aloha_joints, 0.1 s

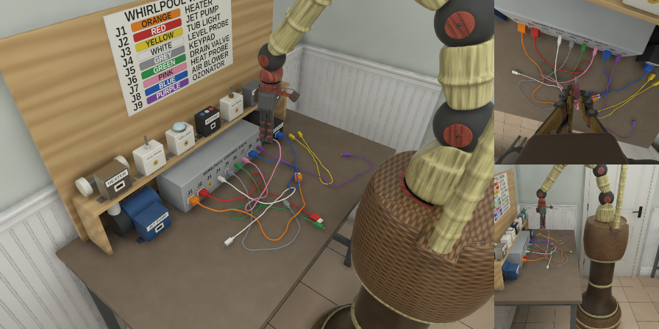R joints 1 19 28 100 2 33 -21, 566 -2 1081, 1 2 -100, 32 -95 -2, 12. Torso joints 414. Base. Camera -1 813 1777, 48 -60 -64, -78 -62 -1
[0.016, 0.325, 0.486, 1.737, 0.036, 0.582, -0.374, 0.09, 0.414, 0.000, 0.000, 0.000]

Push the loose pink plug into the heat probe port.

[0.082, 0.390, 0.436, 1.632, 0.014, 0.678, -0.202, 0.00, 0.414, 0.000, 0.000, 0.000]
